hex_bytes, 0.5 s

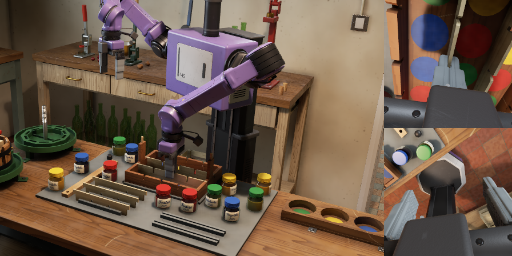R -266 483 1751, 0 100 0, -66 0 75, 94. L -30 738 1471, 0 100 0, 42 0 91, 3. Base. Camera 789, 2 36 93, 100 -6 0

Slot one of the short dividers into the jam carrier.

8008008008008008000008057F4784800800800C90800800800
